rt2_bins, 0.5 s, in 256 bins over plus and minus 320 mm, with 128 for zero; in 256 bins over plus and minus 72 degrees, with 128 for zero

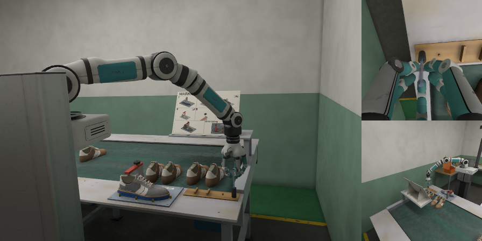R 566 -466 116, 0 -1 -100, 86 51 0, 25, tips 0 -21 147, 19 -6 147, 12 17 147, -12 17 147, -19 -6 146. Base. Camera -626 -634 578, 93 32 -17, 32 -95 -5

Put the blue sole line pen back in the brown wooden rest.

0 109 141 164 128 128 128 164 128 121 128 135 126 128 132 134 128 124 134 128 122 126 128 128 128 128
